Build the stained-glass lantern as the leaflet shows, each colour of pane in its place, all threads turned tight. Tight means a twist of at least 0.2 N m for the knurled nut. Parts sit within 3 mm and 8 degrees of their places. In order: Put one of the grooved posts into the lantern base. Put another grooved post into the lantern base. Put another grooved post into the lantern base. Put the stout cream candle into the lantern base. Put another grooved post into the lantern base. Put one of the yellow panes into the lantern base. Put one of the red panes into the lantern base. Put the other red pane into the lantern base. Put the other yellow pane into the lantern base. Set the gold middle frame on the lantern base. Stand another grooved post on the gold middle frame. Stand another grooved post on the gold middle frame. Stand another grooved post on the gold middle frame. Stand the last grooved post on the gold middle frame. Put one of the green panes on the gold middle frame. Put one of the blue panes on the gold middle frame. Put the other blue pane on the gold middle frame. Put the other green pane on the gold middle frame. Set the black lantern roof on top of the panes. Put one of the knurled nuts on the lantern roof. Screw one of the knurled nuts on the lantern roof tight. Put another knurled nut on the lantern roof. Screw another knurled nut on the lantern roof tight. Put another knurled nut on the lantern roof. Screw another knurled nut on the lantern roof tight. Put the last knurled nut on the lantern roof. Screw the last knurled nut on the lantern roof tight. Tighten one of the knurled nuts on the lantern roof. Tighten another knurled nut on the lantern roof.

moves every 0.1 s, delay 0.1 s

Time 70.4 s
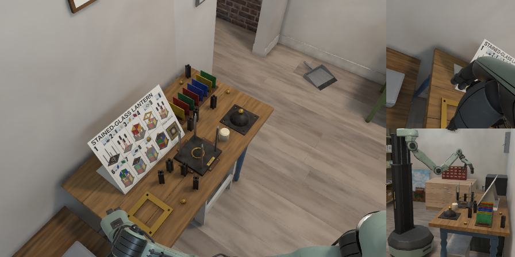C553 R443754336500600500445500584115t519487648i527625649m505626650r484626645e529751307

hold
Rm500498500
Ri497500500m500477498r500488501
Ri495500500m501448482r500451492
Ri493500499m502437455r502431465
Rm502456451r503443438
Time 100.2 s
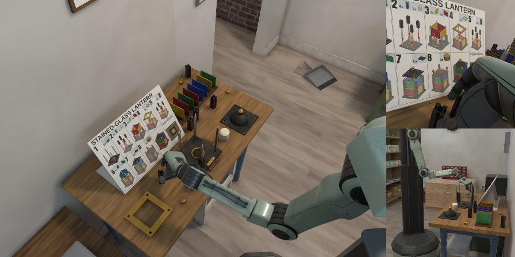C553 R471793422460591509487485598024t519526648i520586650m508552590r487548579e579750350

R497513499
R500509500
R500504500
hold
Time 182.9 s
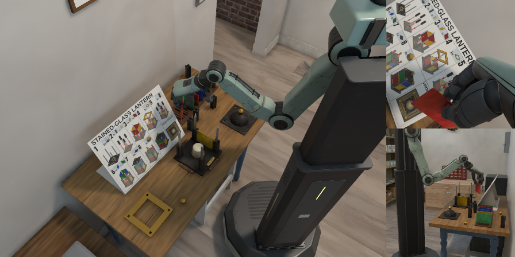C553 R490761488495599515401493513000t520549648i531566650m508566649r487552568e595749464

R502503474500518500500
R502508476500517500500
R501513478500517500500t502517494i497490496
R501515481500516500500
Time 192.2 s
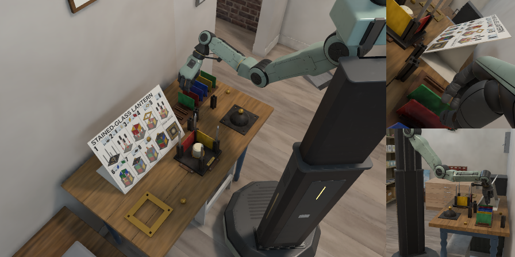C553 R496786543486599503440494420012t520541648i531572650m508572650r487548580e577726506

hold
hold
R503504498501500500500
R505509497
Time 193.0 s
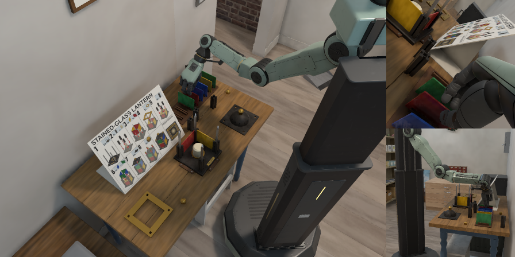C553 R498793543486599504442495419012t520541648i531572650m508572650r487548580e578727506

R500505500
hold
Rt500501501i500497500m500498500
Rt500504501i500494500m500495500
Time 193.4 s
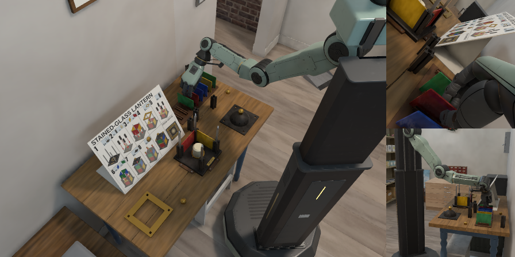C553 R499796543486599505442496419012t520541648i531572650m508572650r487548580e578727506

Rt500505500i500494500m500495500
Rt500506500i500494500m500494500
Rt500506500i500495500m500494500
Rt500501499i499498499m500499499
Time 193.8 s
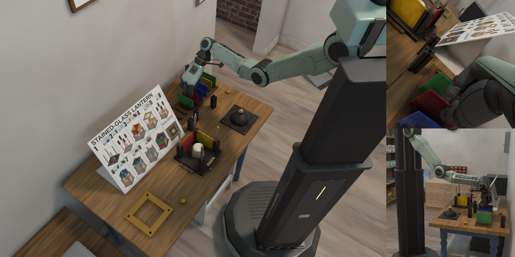C553 R499796543486599505442496419002t520545649i531566651m508566650r487548580e578727506

Rt501508497i498496498m500497498r500500498
R500501500t501516494i498493497m499494496r500500496
Rt502520492i498491496m499492495
R500499500m499492496r500500496
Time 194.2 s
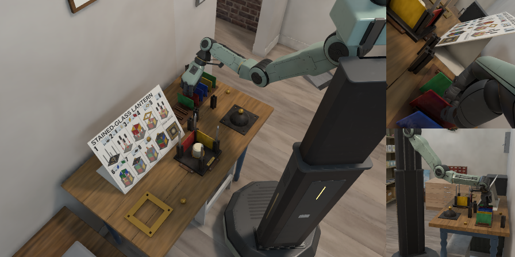C553 R499796543486599505442496419000t520547649i530564650m508565650r487549578e578727506

R500494500t502518493i498490496m499491496r500500497
R501487499r500500497
R501477497500503500500r500501497
R501469495500506500500
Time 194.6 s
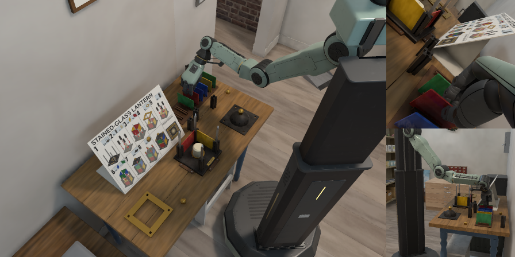C553 R499793543486599505442496419000t520548648i531564650m508565649r487549573e579728505

R501464492500509500500r500501497
R502461490499511500500
R502457489499513500500r500501497
R502452488499514500500
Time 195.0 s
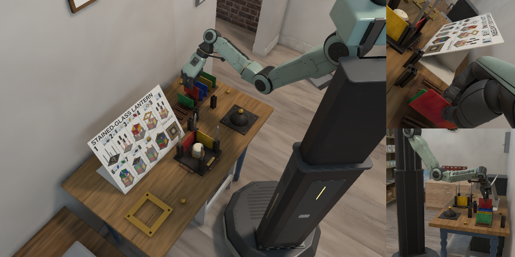C553 R500778540486599507432495427000t520548648i531564650m508565650r487550570e583733500

R502450485499515500500
R503450482499516500500r500501499
R504453478499517500500
R504456472500518500500
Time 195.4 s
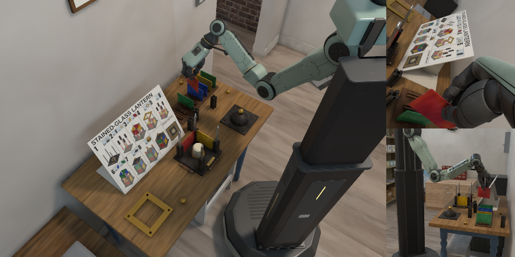C553 R501756533488599509417495445000t520548648i531564650m508565650r487551568e586737495

R506463466500518500500
R507471460499518500500
R507479454499518500500
R508486450499518500500
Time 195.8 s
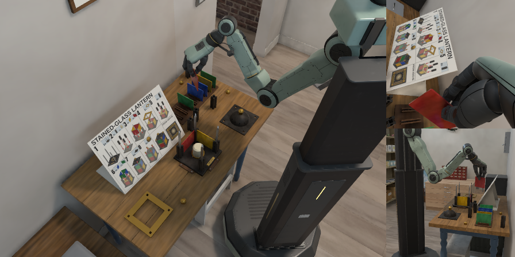C553 R504739519490599512405494470000t520548648i531564650m508565650r487551567e587741486

R509493448500517500500
R510499448500516500500
R509504449499515500500
R508508452499515500500
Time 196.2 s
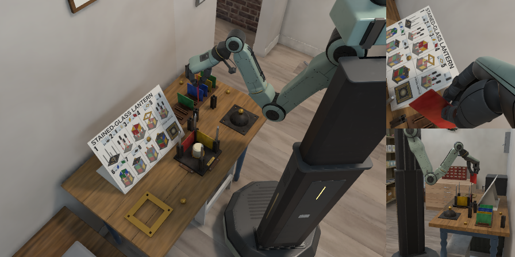C553 R508735496493599515400493497000t520548648i531564650m508565650r487551567e591747471

R508512456500514500500
R508517458500514500500
R507521459500515500500
R507527461500516500500
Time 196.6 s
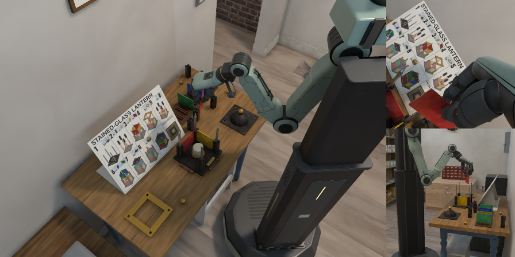C553 R512741476496599515402493520000t520548648i531564650m508565650r487551567e600750459

R507534462499516500500
R506539467499516500500
R505540473500515500500
R503535480500512500500
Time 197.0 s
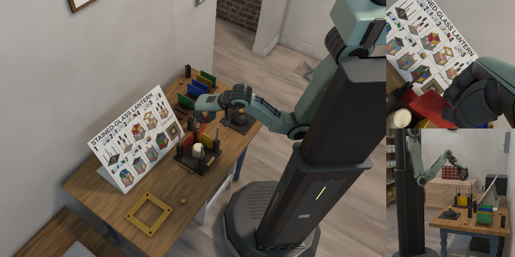C553 R515755459500599516410493544000t520548648i531564650m508565650r487551567e611752453

R502529486499509500500
R502520491499506501500
R501512495500504500500
R501506498500502500500
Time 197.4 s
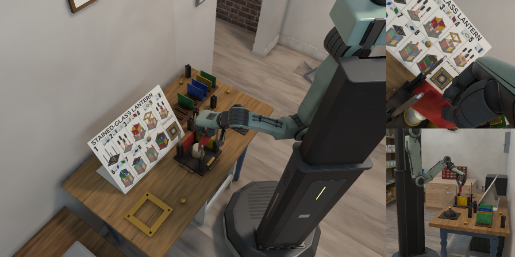C553 R516768453502599516418492557000t520548648i531564650m508565650r487551567e615753453

hold
hold
R500499500
hold
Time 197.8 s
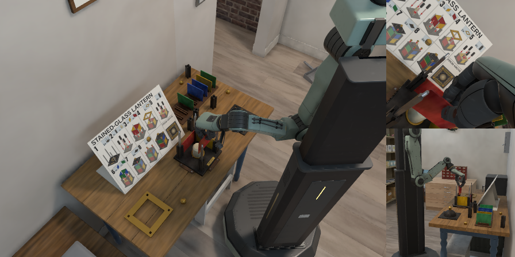C553 R516770452502599516419492558000t520548648i531564650m508565650r487551567e616753453

R502500498
R505500497
R508499495500500499500
R510499493
R508500494
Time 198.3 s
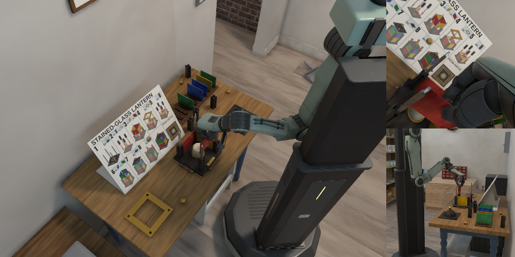C553 R518770451502599516419493558000t520548648i531564650m508565650r487551567e617753453

R505501497
hold
R501500499
hold
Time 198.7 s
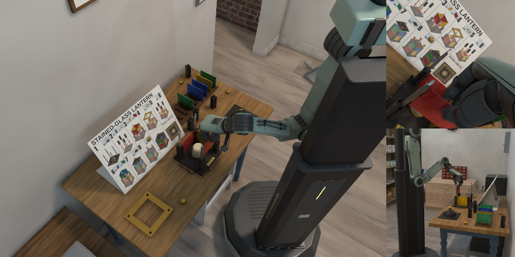C553 R521770449503599516419493558000t520548648i531564650m508565650r487551567e618753453

hold
hold
R500502501
R500504501501499500500
R500505500
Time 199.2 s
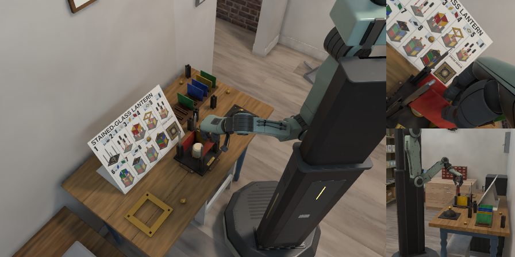C553 R521771449503599516419493558000t520548648i531564650m508565650r487551567e618753454

R500505500
R500506500
R500506500
R500505500
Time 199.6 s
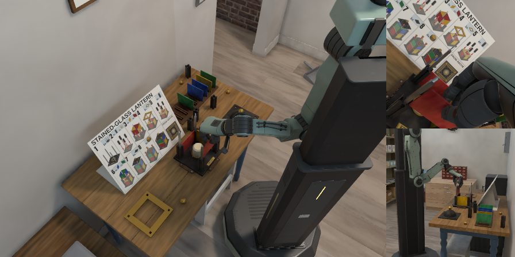C553 R521773449503599517419493558000t520548648i531564650m508565650r487551567e620753454

hold
hold
hold
R500504500
R500510500
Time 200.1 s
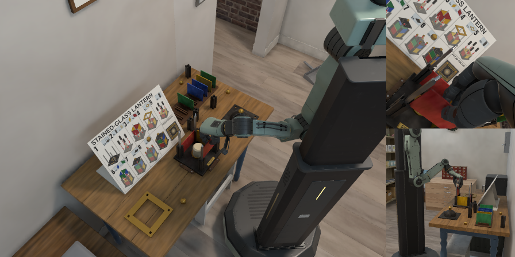C553 R521775449503599517419492558000t520548648i531564650m508565650r487551567e620753454

R501517500
R501522500
R500525500
R500525500
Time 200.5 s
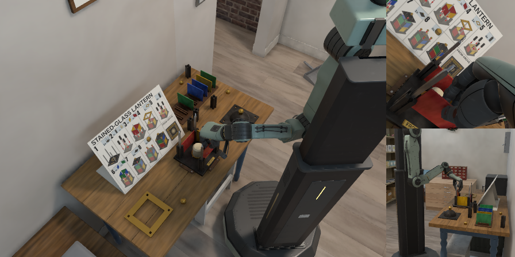C553 R521783449503599517419493558000t520548648i531564650m508565650r487551567e623753455

R500522500
R501518500
R501513500
R500508500
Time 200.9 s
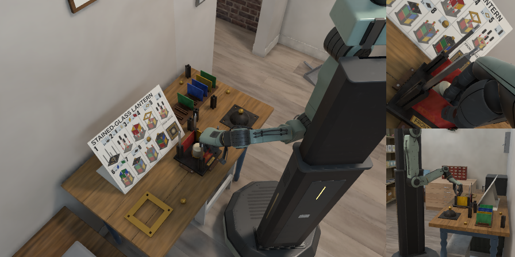C553 R521792449503599517419493558000t520548648i531564650m508564650r487551567e625753456

R500503500
R500501500t501517494
hold
hold
R500500500
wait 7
Rt501513496i498493498m500494497
Rt500504499i500498499m500498499
Rt500499500i500501500m500501500
hold
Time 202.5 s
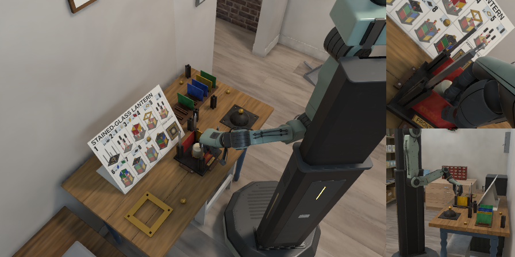C553 R521793449503599517419492558000t519546649i531564650m508565650r487551567e626753456

Ri500501500m500501500
Rt500499500i500501500m500501500
Rt500497500i500503500m500503500
Rt500493500i500508500m500507500r500498504
Ri500507500r500497507
Rt500497500i500504500r500497508
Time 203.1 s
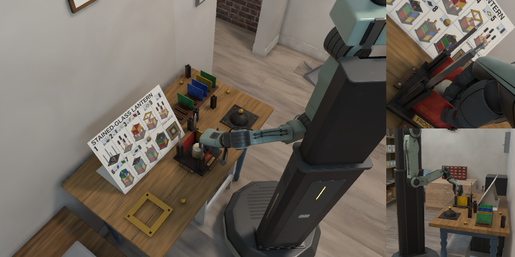C553 R521794449503599517419492558008t519542649i531569650m508569650r487551568e626753456

Rr500499507
Rr500500505
hold
hold
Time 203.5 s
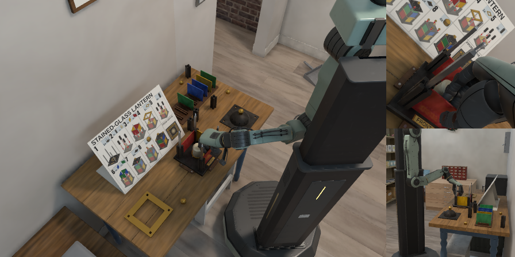C553 R521794449503599517419492558015t519539649i531573650m508573650r487548578e626753456

R500495500500499500500i500499500r500500501
R501488500500497500500t501504499i500498499m500498499r500501500
R501477500500494500500t500502500i500499500m500498500r500500501
R500467500500492500500t501503499i500498499m500498499r499500500
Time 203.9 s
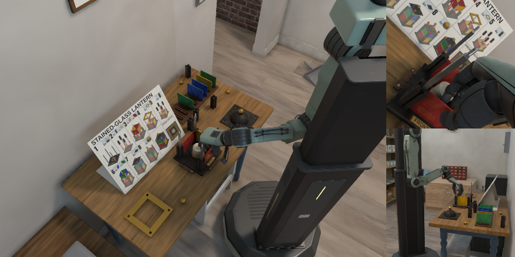C553 R521790449502599517417493555012t519541648i531571650m508572649r487549579e626753456

R500457500500490500500t501506498i499497499m500497499r500500497
R500451501500488500500t500499500i500501500m500500501r501500500
R500448504500487500500i500502501m500501501r500500501
R500449508500485499500r500500502
